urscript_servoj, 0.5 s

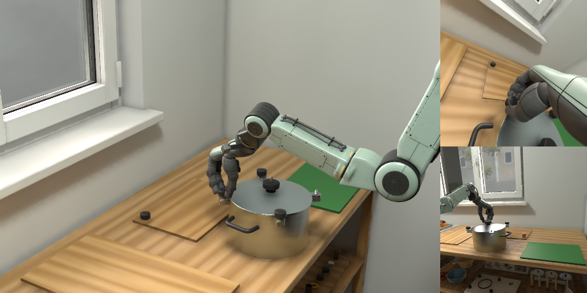R joints -22 12 97 -18 -76 30, 628 171 938, 0 1 -100, 99 -15 0, 21, tips 20 36 149, 32 75 150, 9 77 149, -13 52 68. Torso joints 770. Base. Camera -448 1210 1662, 67 -64 -37, -68 -73 2
servoj([-0.3785, 0.2084, 1.6893, -0.3130, -1.3346, 0.5168])
rq_move(207)
set_thumb([0.020, 0.036, 0.149])
set_index([0.032, 0.075, 0.150])
set_middle([0.009, 0.077, 0.149])
set_ring([-0.013, 0.052, 0.068])
set_torso([0.770])
set_base([0.000, 0.000, 0.0000])

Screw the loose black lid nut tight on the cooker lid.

servoj([-0.5054, 0.3695, 1.4543, -0.6348, -1.6626, 1.2689])
rq_move(240)
set_thumb([0.021, 0.045, 0.146])
set_index([0.030, 0.070, 0.148])
set_middle([0.008, 0.074, 0.148])
set_base([0.000, 0.000, -0.0002])
